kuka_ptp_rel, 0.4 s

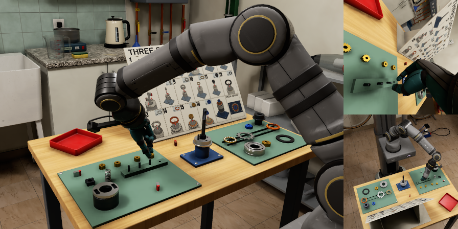R joints -15 35 17 88 -53 75 89, 505 97 48, -24 -24 -94, 71 -70 0, 4, tips 13 27 105, 13 51 105, 5 37 62. Torso joints 530. Base. Camera -116 465 422, 77 -54 -36, -56 -83 3

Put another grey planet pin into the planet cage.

PTP_REL {A1 -0.24, A2 0.84, A3 -0.22, A4 0.35, A5 -0.36, A6 -0.74, A7 0.95}
